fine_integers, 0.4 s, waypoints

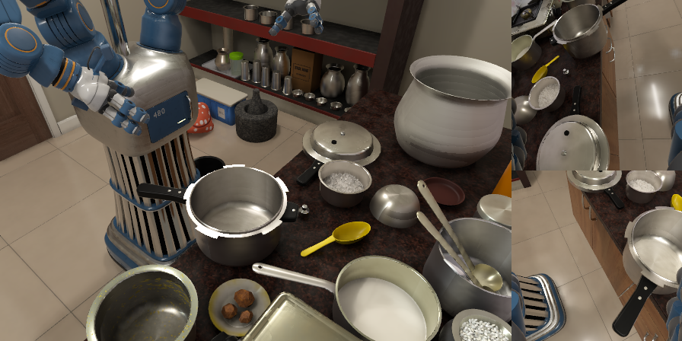R 431 -281 295, 36 66 -66, 88 -48 -1, 115, tips 0 -72 116, 15 70 117, -15 70 117. L 495 251 334, 22 -79 -57, -95 -6 -29, 115, tips 0 72 116, 15 -71 117, -15 -71 117. Camera 1057 -645 675, -48 60 -64, 79 62 0
43116,-28061,29468,-21725,-12880,-9834,11460,0,-7162,11576,1527,7043,11744,-1528,7043,11744,49508,25062,33403,16671,-18159,11535,11460,0,7198,11557,1521,-7068,11728,-1519,-7068,11728

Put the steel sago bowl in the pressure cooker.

43144,-28063,28532,-21725,-12880,-9834,11460,0,-7162,11576,1527,7043,11744,-1528,7043,11744,49554,25064,32478,16671,-18159,11535,11460,0,7198,11557,1521,-7068,11728,-1519,-7068,11728
